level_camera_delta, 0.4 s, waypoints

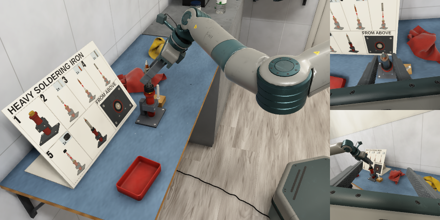R 312 389 1154, -94 7 -34, -30 29 91, 128. L -85 535 834, -62 77 14, 21 -1 98, 40. Camera 721, -3 64 77, 100 4 0

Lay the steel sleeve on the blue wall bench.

R500500500500500500500 L500497500501503508500
